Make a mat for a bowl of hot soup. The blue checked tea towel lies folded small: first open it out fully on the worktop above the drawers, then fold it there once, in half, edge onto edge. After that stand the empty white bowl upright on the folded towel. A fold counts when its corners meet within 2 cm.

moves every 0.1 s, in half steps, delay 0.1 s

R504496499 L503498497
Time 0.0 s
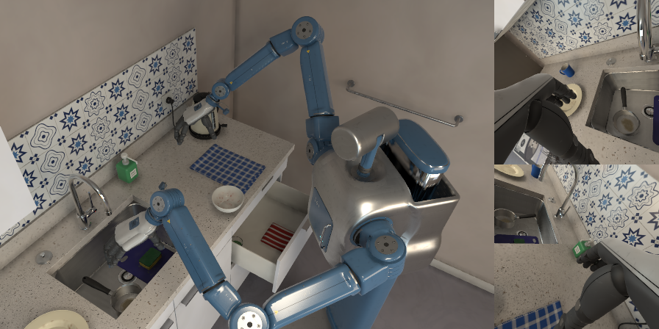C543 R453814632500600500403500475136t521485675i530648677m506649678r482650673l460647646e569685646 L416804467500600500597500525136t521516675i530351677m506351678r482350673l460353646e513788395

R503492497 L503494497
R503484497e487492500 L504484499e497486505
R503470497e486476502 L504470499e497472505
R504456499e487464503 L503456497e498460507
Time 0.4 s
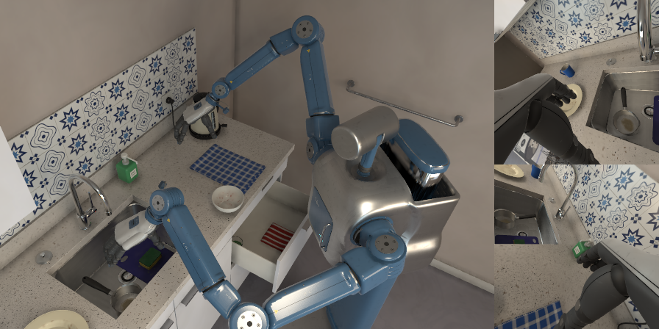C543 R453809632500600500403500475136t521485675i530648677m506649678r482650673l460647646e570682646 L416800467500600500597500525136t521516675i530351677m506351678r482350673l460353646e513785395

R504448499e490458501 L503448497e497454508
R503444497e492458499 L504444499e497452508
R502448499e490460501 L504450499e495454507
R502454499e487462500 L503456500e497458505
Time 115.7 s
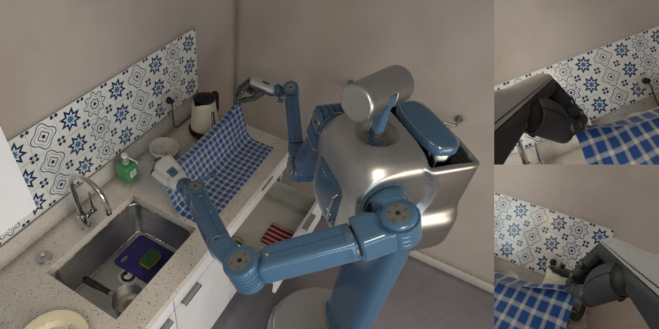C543 R500815714428569498436434538000t522560676i534570677m508569677r485561580l469559572e577838609 L421815580461567563561570463000t521441676i534432677m509431678r486439579l469441572e512776432

R494544505 L493544504e526558536
R512538492 L511538491e525552513
R531530481 L528530481e522540492
R540524476 L537524476
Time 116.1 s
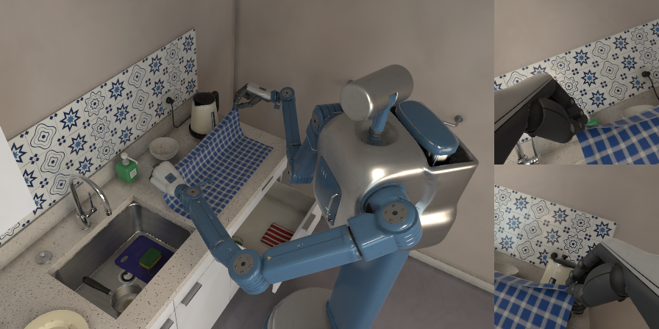C543 R501825713428569499436433538000t522560676i534570677m508569677r485561580l469559572e578840605 L421824579461567563561570463000t521441676i534432677m509431678r486439579l469441572e516786433

R534516481 L534516478
R521512487 L524510488
R509504495 L512504495
R504500499 L504502499
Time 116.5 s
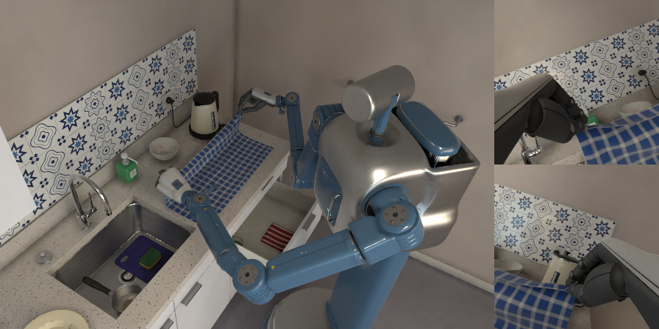C543 R506828710428569499436433538000t522560676i534570677m508568677r485561580l469559572e581841601 L426827576460567563561571464000t521441676i534432677m509431678r486439579l469441572e519789429

hold
hold
hold
hold
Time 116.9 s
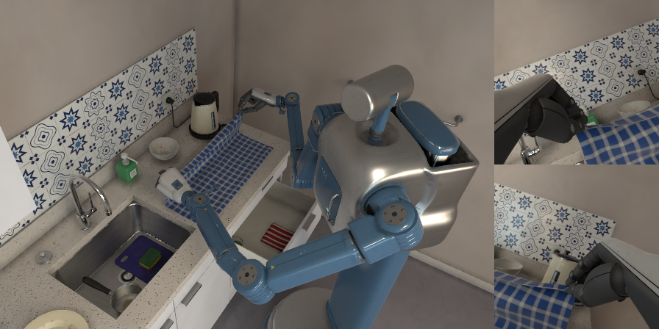C543 R506828711428569499436433538000t522560676i534570677m508569677r485561580l469559572e581841601 L426827576460567563561571464000t521441676i534432677m509431678r486439579l469441572e519789429

L503494497
R503496497 L503494497
hold
hold
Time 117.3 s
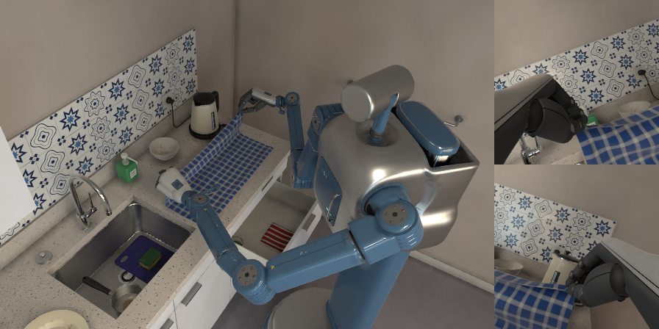C543 R506828710428569499436433538000t522560676i534570677m508569677r485561580l469559572e581841601 L426827576460567563561571464000t521441676i534432677m509431678r486439579l469441572e518789429

hold
hold
hold
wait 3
R513496491 L515498493
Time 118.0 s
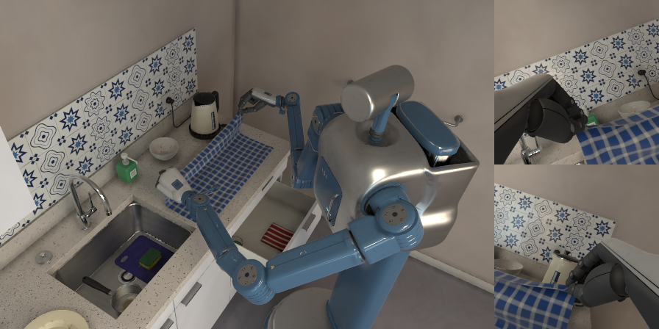C543 R506827710428569499436433538000t522560676i534570677m508569677r485561580l469559572e581841601 L426827576460567563561571464000t521441676i534432677m509431678r486439579l469441572e518789429

R525496486 L528498484
R537496479501500502500 L542498475
R546498474e513506478 L549500471
R549508471501500502500 L552510471503500500500
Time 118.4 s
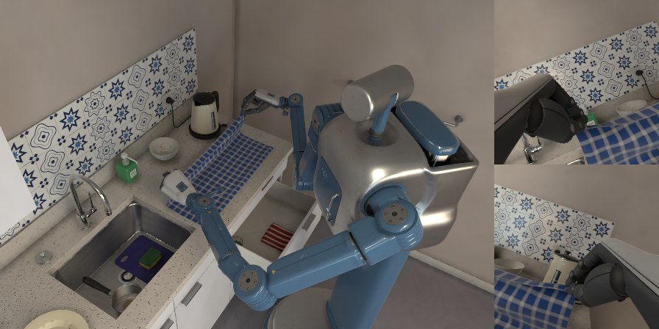C543 R513827707427569500436433538000t522560676i534570677m508569677r485561580l469559572e584842597 L434827572460567563561571464000t521441676i534432677m509431678r486439579l469441572e520790421

R547520475503498503500 L549522474504500502500e530538474
R544532478502498506500 L546534476503500503500
R545540479502500506500 L545540479504502505500
R544546478504500507500 L544544478504502505500
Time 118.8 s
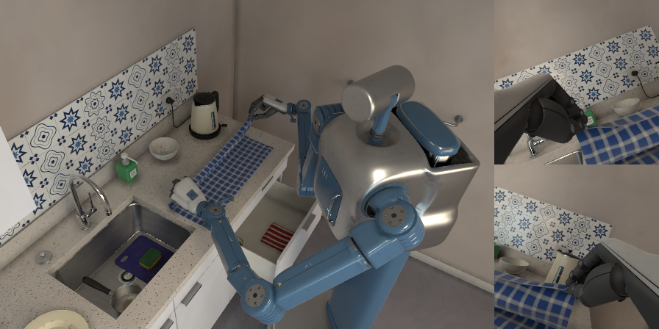C543 R522834702425566502439430537000t522560676i534570677m508569677r485561580l469559572e588844589 L443834567458564564559573465000t521441676i534432677m509431678r486439579l469441572e529800415

R544544478504498507500 L544544478505500506500e564572492
R543544476504498507500 L543542476504500507500
R541542477504498507500e503504476 L543546479504500507500
R540544479504498507500 L539544477505500506500
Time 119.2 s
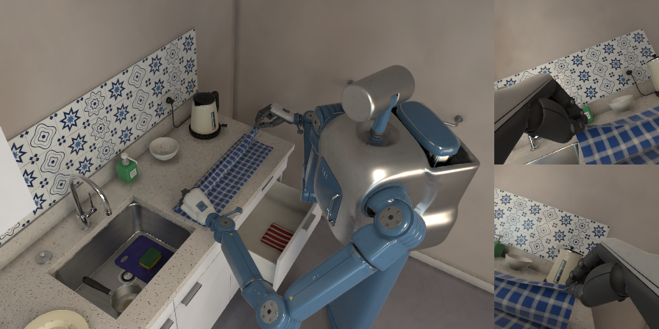C543 R531843697422562504443425534000t522560676i534570677m508569677r485561580l469559572e590846582 L452843562455561566555576467000t521441676i534432677m509431678r486439579l469441572e542814413

R538542480504500507500 L539544477505500506500
R537540479504500507500 L539540477505500506500e580562507
R534536478504498507500 L537538479505500506500
R531532481 L531532481
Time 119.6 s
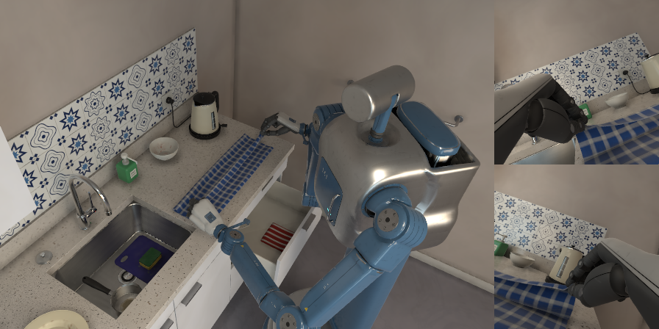C543 R539853692418557506447421531000t522560676i534570677m508569677r485561580l469559572e592847577 L460853557453557568552580469000t520441676i534432677m509431678r486439579l469441572e559826413

R528530484 L529528485
R527526485501500502500 L528524486501500502500
R525524486 L527526485501500502500
R521520487 L521520487
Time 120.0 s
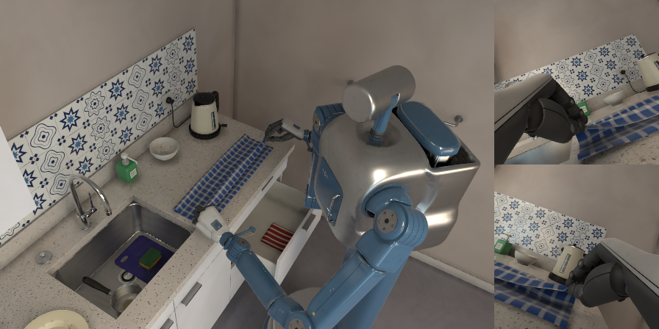C543 R544858690417556506448420531000t522560676i534570677m508568677r485561580l469559572e594847574 L465858555452556568551580470000t520441676i534432677m509431678r486439579l469441572e563828410

R515514490 L516514491
R509506495 L509504495501500502500
hold
L502498499
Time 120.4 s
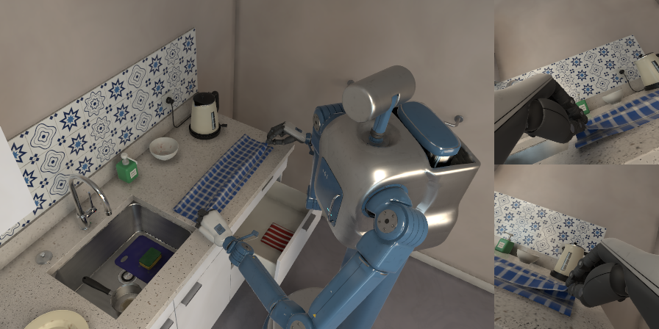C543 R545861689417556506448420531000t522560676i534570677m508569677r485561580l469559572e595847574 L467861554452555568551581470000t520441676i534432677m509431678r486439579l469441572e564828409

R503498497
hold
hold
R503496500501500502500
L501498502
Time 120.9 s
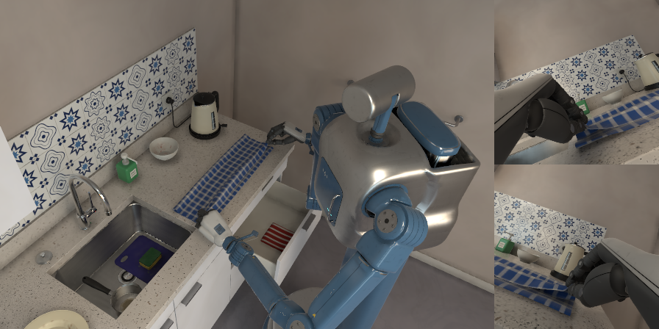C543 R545861689417556506448420531000t522560676i534570677m508569677r485561580l469559572e595847574 L467861554452555568551581470000t520441676i534432677m509431678r486439579l469441572e563828409

R502498499
hold
hold
L503496497
R500492500 L500492500
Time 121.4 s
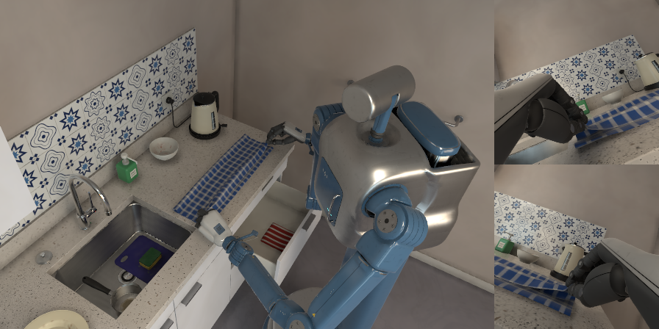C543 R545861688417556506448420531000t522560676i534570677m508568677r485561580l469559572e595847574 L466861554452555568551581470000t520441676i534432677m509431678r486439579l469441572e563828409

R491478505499498498500 L491478505499500498500
R482464510497498497500e489498512 L482464510497500497500
R476452515497500497500e486498515 L475452514499500496500e489498518
R472446516496500495500e487498516 L471446515499500496500e457476505
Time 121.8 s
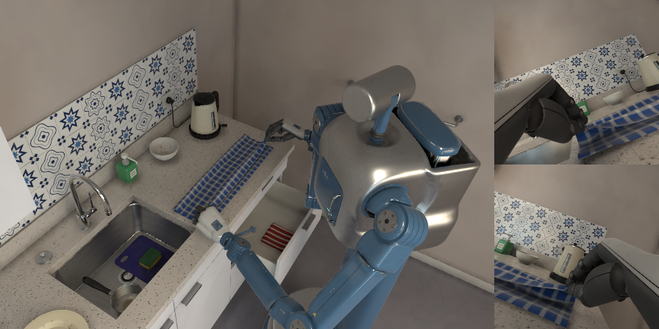C543 R542855691419558505446422532000t522560676i534570677m508569677r485561580l469559572e594846576 L463855556454557568553579469000t521441676i534432677m509431678r486439579l469441572e563828412

R468440517498500494500 L466438516496500495500e424450494
R463432521498500494500 L462432520496500495500e400428491
R459430523496500493500 L457432524495500494500e394416499
R454432526495500494500 L453432528495500494500e400414510
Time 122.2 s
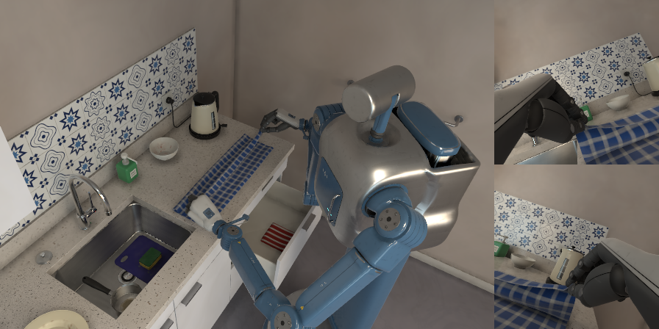C543 R532840696423563502441427534000t522560676i534570677m508569677r485561580l469559572e592846582 L453840562456561566556576467000t521441676i534432677m509431678r486439579l469441572e545815411

R450436530496500495500 L451434529495500494500e408414519
R448438532497500497500 L448438529496500495500e416416525
R447438530498502494500 L447438530496500495500e424418531
R448438529498502494500 L447436530498500494500e431418536
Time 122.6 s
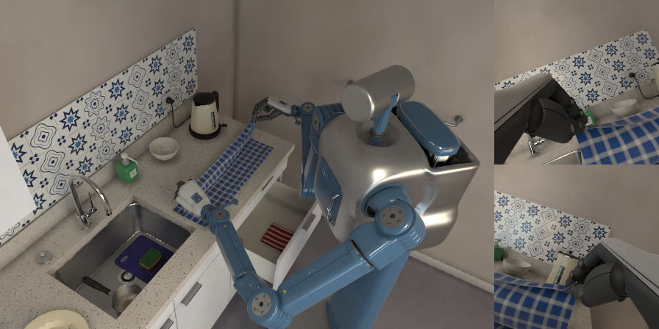C543 R520828703426567500438431537000t522560676i534570677m508569677r485561580l469559572e588844592 L441828569459564565559573465000t521441676i534432677m509431678r486439579l469441572e527798415

R448440532499502496500 L447442530496500495500e439424540
R447452533499500498500 L445450531497500497500e450436546
R444466533499500498500 L444464533499498498500
R441476535 L441476533
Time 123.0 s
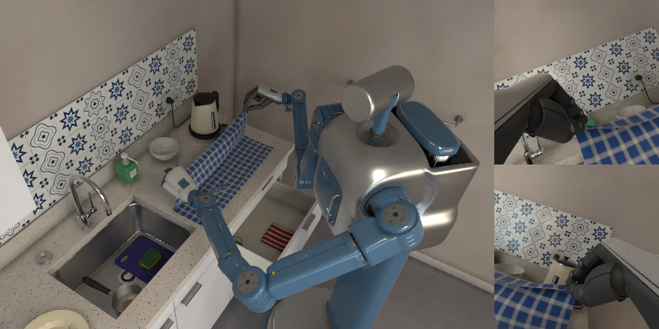C543 R509819709427569498436433537000t522560676i534570677m508569677r485561580l469559572e583841603 L430819575461566564561571464000t521441676i534432677m509431678r486439579l469441572e517785424

R441484535 L442486534
R442488534 L442488534
R453498528 L453496528
R472514516 L473512515
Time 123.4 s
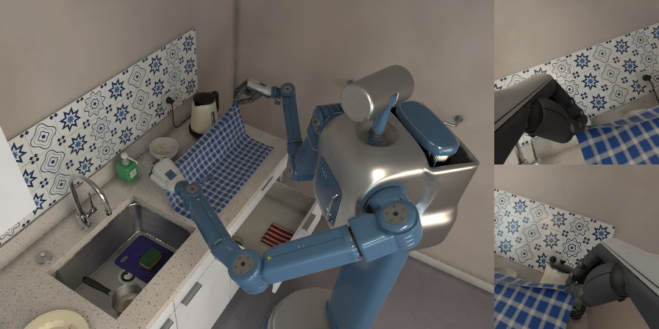C543 R497818717428569498436433537000t522560676i534571677m508569677r485561580l469559572e577837611 L417818583461567564561570463000t521441676i534432677m509431678r486439579l469441572e514783437

R494526502 L496526501
R512532492e493506480 L512532490
R527528485 L525528483
R537518479 L536518477e511518480
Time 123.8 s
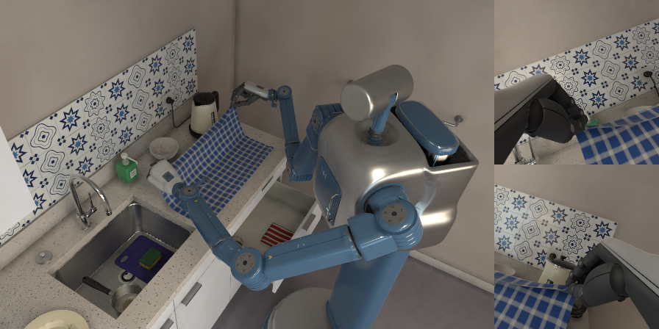C543 R497824717427569499436433538000t522560676i534570677m508568677r485561580l469559572e577838608 L418824582460567563561571464000t521441676i534432677m509431678r486439579l469441572e518790438

R540510476 L540510476e506508471
R542510475 L542508475e507508468
R543512476 L543512476e512514471
R541518477 L541518477e516520476
